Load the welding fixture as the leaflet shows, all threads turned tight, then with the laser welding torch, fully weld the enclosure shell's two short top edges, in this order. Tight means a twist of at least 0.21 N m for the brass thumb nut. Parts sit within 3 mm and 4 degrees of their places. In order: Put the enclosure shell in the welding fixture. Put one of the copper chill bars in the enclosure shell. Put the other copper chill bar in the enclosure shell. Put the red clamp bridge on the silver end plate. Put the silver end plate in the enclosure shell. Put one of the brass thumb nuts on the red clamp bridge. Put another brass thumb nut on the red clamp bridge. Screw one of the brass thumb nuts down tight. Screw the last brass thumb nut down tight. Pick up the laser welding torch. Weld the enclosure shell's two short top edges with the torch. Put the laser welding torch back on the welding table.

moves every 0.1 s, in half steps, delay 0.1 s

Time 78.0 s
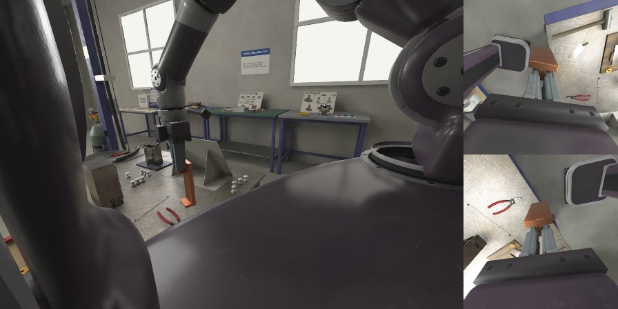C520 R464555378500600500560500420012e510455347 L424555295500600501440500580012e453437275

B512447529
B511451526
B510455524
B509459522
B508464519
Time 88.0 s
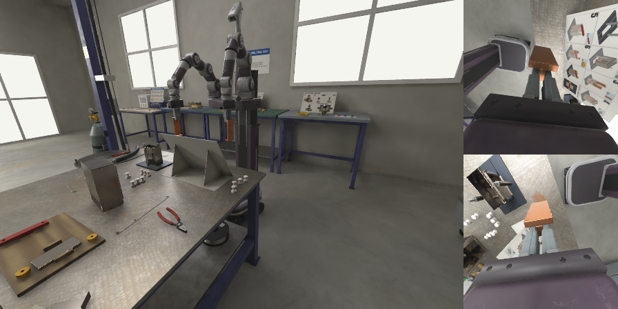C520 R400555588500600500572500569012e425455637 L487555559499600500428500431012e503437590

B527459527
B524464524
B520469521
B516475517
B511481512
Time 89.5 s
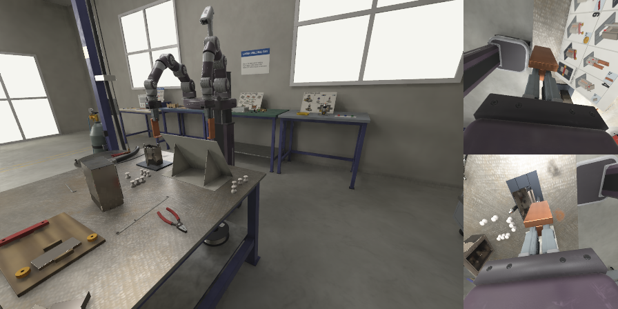C520 R363555585500600500557500582012e379455638 L455555573499600500443500418012e465437607

B519452524
B515462519
B510475513
hold
hold
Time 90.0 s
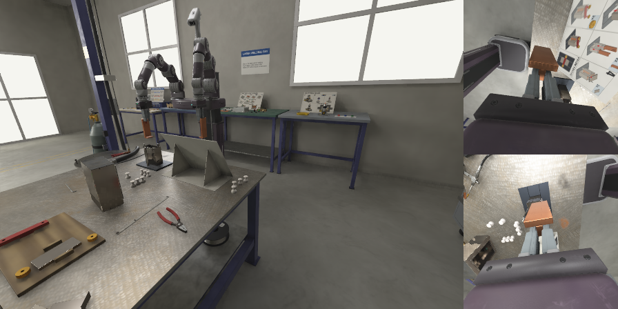C520 R351555584501600500552500585012e364455638 L443555578500600500448500415012e452437613

hold
hold
hold
hold
hold
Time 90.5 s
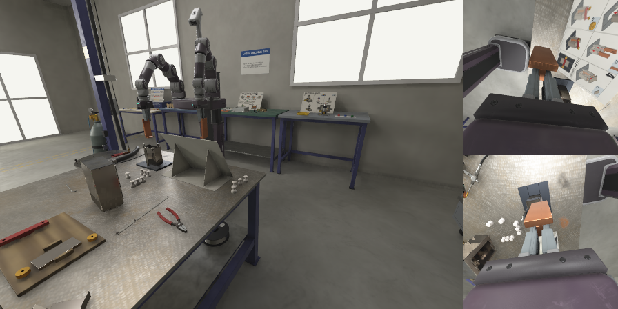C520 R353555583500600500552500585012e364455638 L445555578499600500448500415012e452437612

hold
hold
hold
hold
R498496496
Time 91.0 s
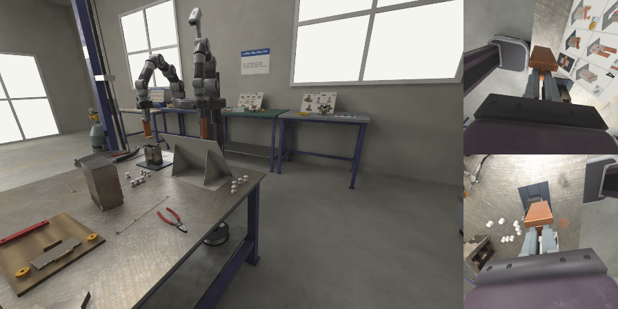C520 R353555583500600500552500585012e364455638 L445555578499600500448500415012e452437612

R498500487
R499512480497498503500
R499522480493498505500
R502528486492498506500
R502528494492500506500
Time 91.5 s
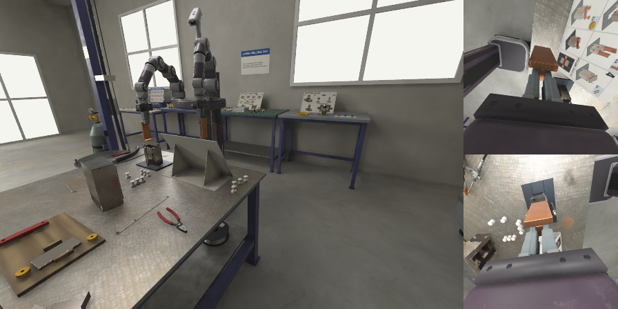C520 R353560578498600496551505586012e365460635 L445556577499600500448500415012e452437612

R503522503493500505500
R502512507495500503500
hold
hold
hold
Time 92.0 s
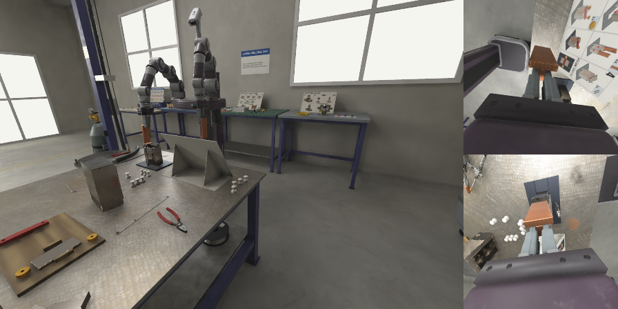C520 R353565578496600492551509585012e365461634 L445555578499600500448500415012e452437612

R499494504
hold
hold
hold
R499494504
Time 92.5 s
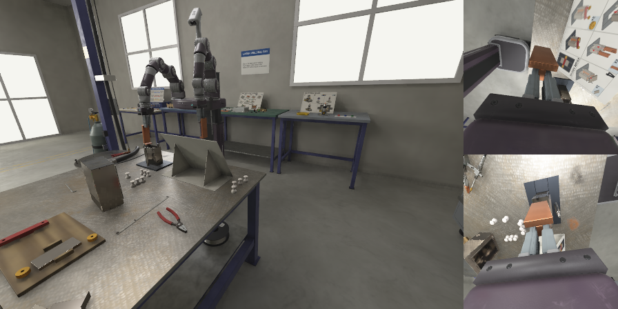C520 R353565578496600492551509585012e365461634 L445555578499600500448500415012e452437612

R499498504
R498502506499500502500
R498502506
R499502507
R499504507
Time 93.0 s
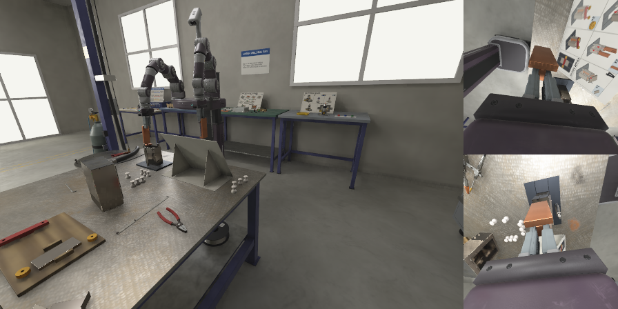C520 R353567578495600492551509585012e365462634 L445555578499600500448500415012e452437612

R499504507499500502500
R499502507
R502498507
R503496508
R503494508
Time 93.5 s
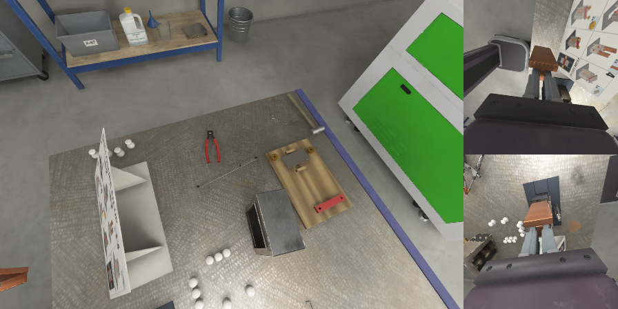C563 R464625175509600504408510463012e422518139 L392611232501600499593500537012e365493208

R496496496500500502500
R498500496498500504500
R502502496498500504500
R502500498498500502500
R502500498498500504500
